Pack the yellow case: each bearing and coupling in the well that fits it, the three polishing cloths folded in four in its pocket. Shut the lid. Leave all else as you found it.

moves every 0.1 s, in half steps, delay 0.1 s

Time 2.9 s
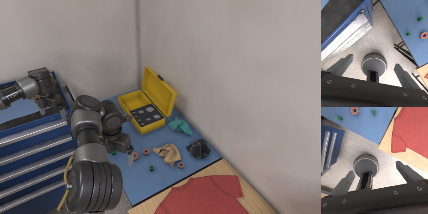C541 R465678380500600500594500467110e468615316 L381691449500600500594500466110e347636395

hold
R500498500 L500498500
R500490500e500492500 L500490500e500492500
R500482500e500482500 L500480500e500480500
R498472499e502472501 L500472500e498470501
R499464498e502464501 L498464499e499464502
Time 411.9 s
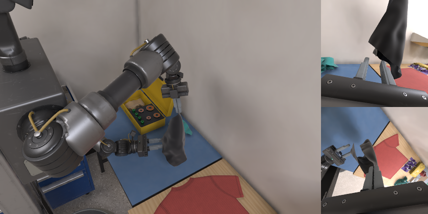C541 R527674444522594475596474488001e501584406 L514731448599484505505500400030e398699454

L529494500
hold
hold
L500500500
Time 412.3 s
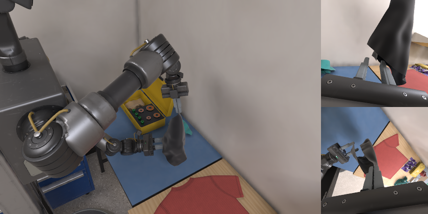C541 R527674444522594475596474488001e501584406 L519730448599484505505500400030e402698453

hold
hold
hold
hold
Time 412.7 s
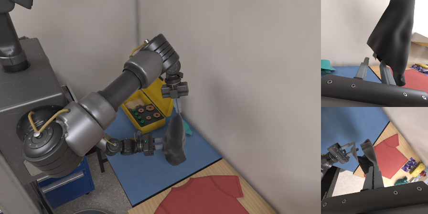C541 R527674444522594475596474488001e501584406 L519730448599485505505500400030e402698453

hold
hold
hold
hold
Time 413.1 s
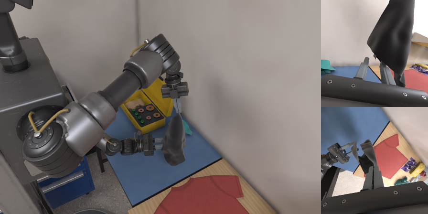C541 R527674444522594475596474488001e501584406 L519730448599485505505500400030e402698453

hold
hold
L510496501
L520494501
L531492502
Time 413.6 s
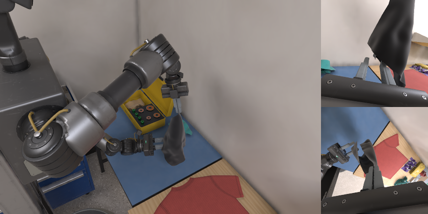C541 R527674444522594475596474488001e501584406 L520729448599484505505500400030e403697453

L532494505
L530492504
L526492503
L518496501
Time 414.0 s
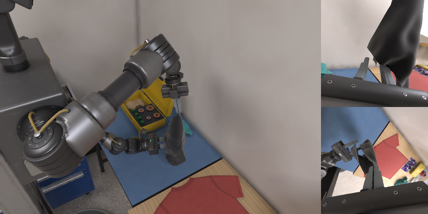C541 R527674444522594475596474488001e501584406 L526728449599484505505500400030e409695452

L515496500
L508498500
L504498501
hold
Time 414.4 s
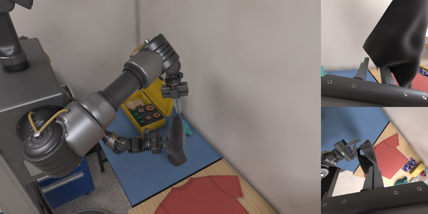C541 R527674444522594475596474488001e501584406 L529727449599484505505500400030e411694451

hold
hold
hold
hold
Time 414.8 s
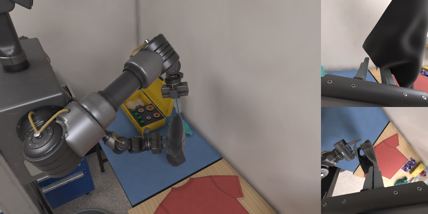C541 R527674444522594475596474488001e501584406 L529727449599484505505500400030e411694451

hold
hold
hold
hold
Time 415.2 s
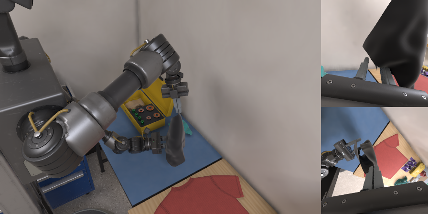C541 R527674444522594475596474488001e501584406 L529727449599485505505500400030e411694451

hold
L500500500500500500470
hold
hold
hold
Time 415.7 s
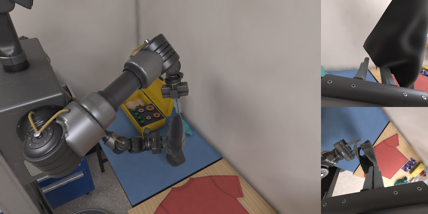C541 R527674444522594475596474488001e501584406 L529727449599485505505500400030e411694451

hold
hold
hold
hold
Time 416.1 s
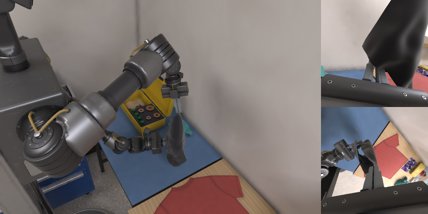C541 R527674444522594475596474488001e501584406 L529727449599485505505500400002e411694451

hold
hold
hold
hold
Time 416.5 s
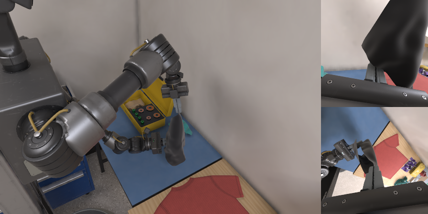C541 R527674444522594475596474488001e501584406 L529727449599485505505500400001e411694451

hold
hold
hold
R501502496504494501500 L495494511500506506500
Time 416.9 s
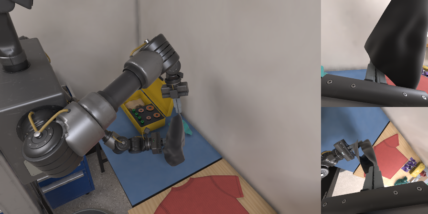C541 R527674444522594475596474488001e501584406 L529727449599485505505500400001e411694451

R502504492510490503500 L490488522503510513500
R503504488513486504500 L485482533505516518500e456500608
R503506488516484502500e543478448 L482480535505518520500
R504506487518482503500e542476445 L482480536506520522500
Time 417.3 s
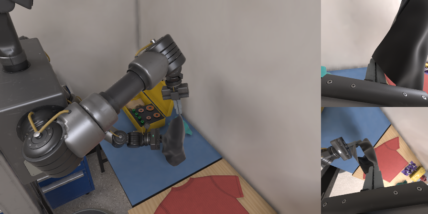C541 R527675442523596483597476494001e509581398 L527725454600494498498502400001e403695469

R504506487517482505500e543484443 L482478536506520522500
R502508486517482505500 L480476534506520522500
R501510488517484505500 L479478530508520523500
R501512488518484503500 L482480526511518522500
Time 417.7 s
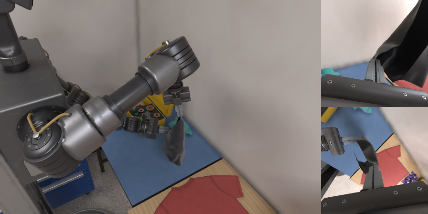C541 R528676439521598497598479503001e517579386 L523720461598510485484505401001e397688489

R504514487516486502500 L486484521515516521500
R504516487516486502500 L485486517517516521500
R503518488516486502500 L485484517517516521500
R503518488516486502500 L483484516517514521500
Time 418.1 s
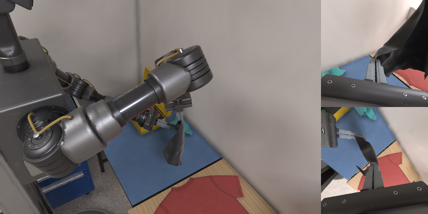C541 R529679437520598509597480510001e523580379 L520717464594525477474511404001e397682499

R501518488516486502500 L484482514517514521500
R501518488516486500500 L484482514517514521500
R501518488516488500500 L484482514517516521500
R503518488514488502500 L484484514515516521500
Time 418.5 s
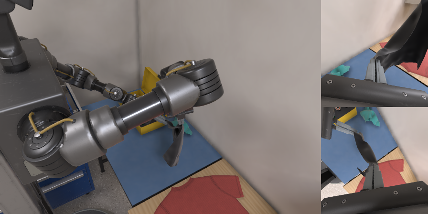C541 R529683435517596523596479518001e530585366 L516714468586543472461518410001e399671511

R503518488516486502500 L483482516517514521500
R501518490516486502500 L481484516516514523500
R501518490516486502500 L482484514516514523500
R501522490516486502500 L483484510517514521500
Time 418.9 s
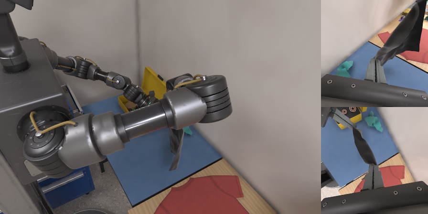C541 R529687433513593535595478524001e534590356 L512710471575559470450521416001e403661518

R503522490516488500500e515528454 L484488506517514521500e538448519
R501522490515490500500 L487492503517514521500
R501520490515490500500 L487494501519514522500
R500522492516490500500 L488496499519514522500
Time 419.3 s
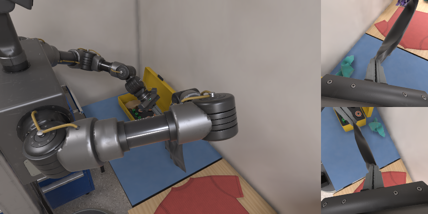C541 R530691431509589545592476529001e537596347 L509708473562573471439523424001e411652521

R500522492517490498500 L490494499519514520500
R500524492517490498500 L490496499519514520500
R498524491515490500500 L488496499519514520500
R500524492515492500500 L488494499519512522500
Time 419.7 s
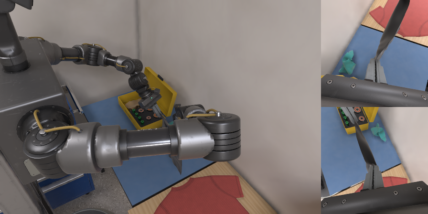C541 R530695429506584554590472533001e538602341 L507708472551583476430523432001e418646520

R500522494515492500500 L488494499519512522500
R500524494516490500500 L488494499519512522500
R498522493516490500500 L488496499517512519500
R498518491515492500500e496544462 L488496499516512517500e545460481
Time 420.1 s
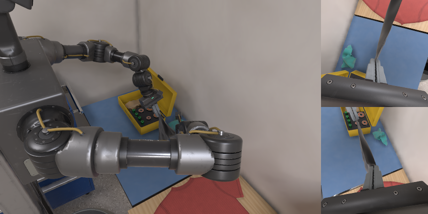C541 R530701428502577564588469536001e538612331 L504706472534593485421520443001e431638516

R500516494511494499500e495542465 L490496499515510514500e542452485
R499512496509494498500 L492494500511508511500e535456487
R499510496507496498500 L494496500508506510500e524468490
R501504498504498499500
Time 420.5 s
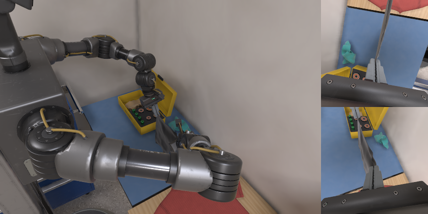C541 R530704427499571570586465537001e537619326 L502705472525597491415517450001e438630513

R500502500
hold
hold
hold
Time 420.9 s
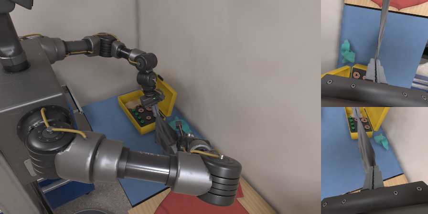C541 R530704426499571571586465537001e537620325 L502705472523597492415516451001e438629513

hold
hold
hold
hold
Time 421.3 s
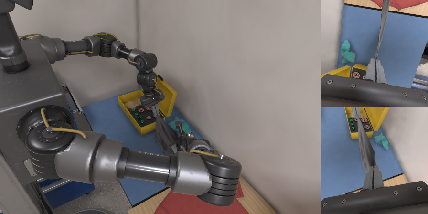C541 R530704426499571571586465537001e537620325 L502705472523597492415516451001e438629513

hold
hold
hold
hold
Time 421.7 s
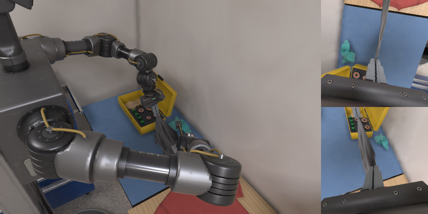C541 R530704426499571571586465537001e537619325 L502705472523597492415516451001e438629513

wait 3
R489512495 L489512495e499498502
R480526488 L480526488e497498503
R470536481 L469536483e493508504
R467536478 L464536480
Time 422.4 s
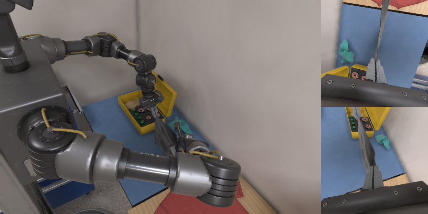C541 R527708425499571571586465537001e537623325 L499709471523597492415516451001e438629513

R459534474 L457534476
R456528473 L456528473
R454526473 L456526473
R454530473 L454528473
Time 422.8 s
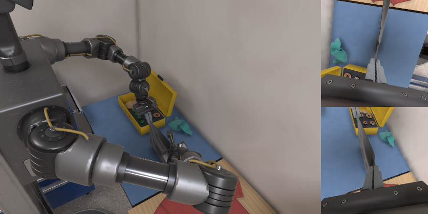C541 R519714420499571571586465537001e535629321 L491715466523597492415516450001e434635514

R457532474 L456532473
R461536477 L461536477
R461538477e483544481 L461538477
R461538477e481544480 L462538479
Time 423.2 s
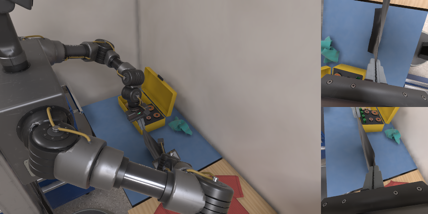C541 R511720415499571571586465537001e533634318 L483721461523597492415516450001e432640514

R461538477e482540483 L460538479
R461538477 L461538477
R463538477 L461540477
R463540477 L463540477e478542490
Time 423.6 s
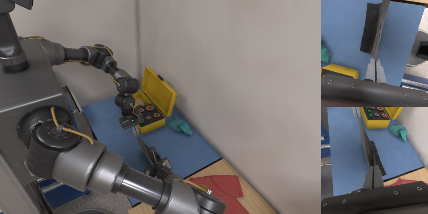C541 R502729410499571571586465537001e529644314 L475730456523597492415516450001e428648513

R463540477 L465540478
R464538480 L466536480
R468534481 L467534483
R473530484 L473528484
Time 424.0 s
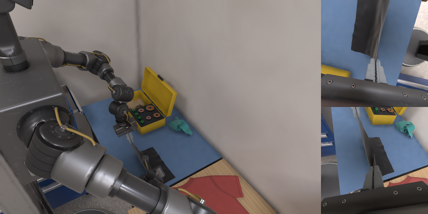C541 R495737406499571571586465537001e524652312 L467738451523597492415516451001e424656511

R478524488 L478524488
R484518491 L484518491
L489510495
hold
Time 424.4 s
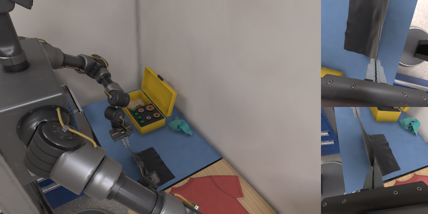C541 R491741403499571571586465537001e522655312 L464742449523597492415516450001e422659510

hold
R500500500
hold
R505504504 L507502504
R518508511 L520508512
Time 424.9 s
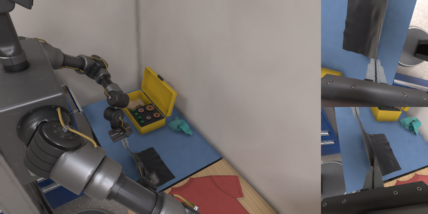C541 R491742403499571571586465537001e522655312 L463743449523597492415516451001e422659510

R530516519 L531516517
R540524521e509498527 L538522521
R540530521 L539526523
R539532523 L537530523
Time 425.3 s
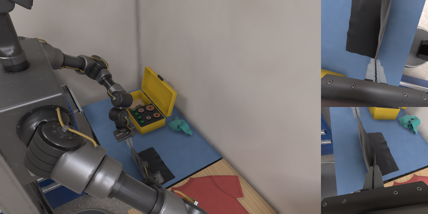C541 R497746407499571571586465537001e523655315 L470746453523597492415516451001e422659509

R538534521 L534534520
R536536520 L534536520
R536536520 L536536520
R537534523 L536534520
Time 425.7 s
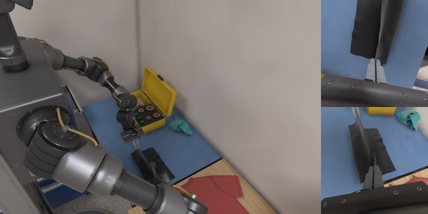C541 R505753412499571571586465537001e523658321 L477753457523597492415516451001e424661507

R540532521 L536532520e519502483
R540532521 L537530523
R540528521 L539526523
R541524524e496508538 L539526523
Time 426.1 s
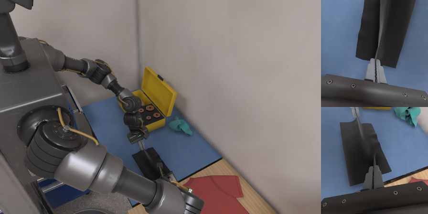C541 R513760416498571571586465537001e521661327 L485760461523597492414516451001e427661503

R539520523 L538520521
R536516520 L532516519
R527514516 L527512516
R522510512 L520510512
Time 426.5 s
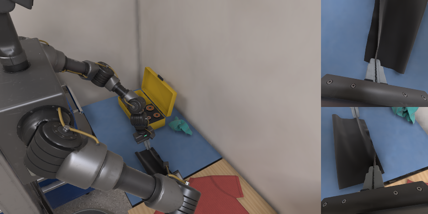C541 R521764421499571571586465537001e520663334 L492764466523597492415516451001e431662499

R514506508 L513506506
L505502504
hold
hold
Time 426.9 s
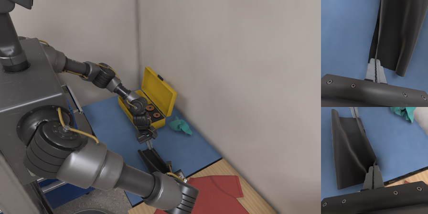C541 R523765422499571571586465537001e519664337 L494765467523597492415516451001e433662496

hold
R498500499500500500510 L498500499500500500510
R498500499500500500518 L498500499500500500518
L498498499
R499498498500500500526 L498498499500500500522
L498498499
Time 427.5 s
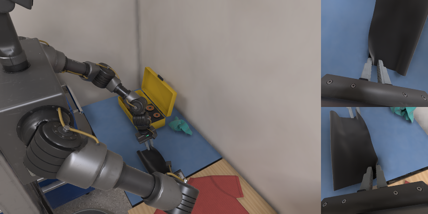C541 R523765422499570571586465537025e519664336 L494765467523597492415516450027e433662497

R495500496 L497498497
hold
R497496497 L498496499
R499482496498498501500 L498482501498496499500
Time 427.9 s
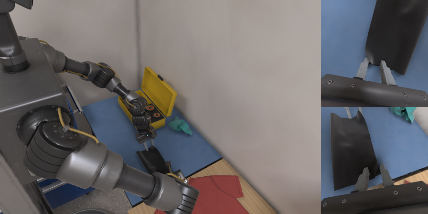C541 R522764422499571571586465537030e520664336 L494765466523597492415516450030e432662497

R500468494496498501500 L495464503496490499500
R500460494494498500500 L495456503497488497500
R495462495493498502500 L495460505497488497500
R499466496495500503500 L498466501497490497500
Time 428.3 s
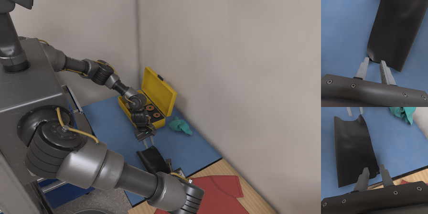C541 R522758420498573568586466539030e524657333 L493758467525597492418516445030e429660503

R499474496497500503500 L498472501496492499500
R501486496e510484501 L498484499
hold
hold
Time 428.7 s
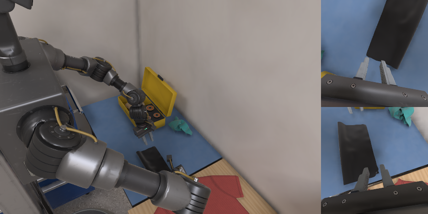C541 R522754420496574567586469539030e526654332 L492753467526596491421516441030e428659505

hold
L500500500
R498498501498500499500 L498496499498494499503
R493498502 L496492501492484498500
R489496503496498501503 L491488504486476498506
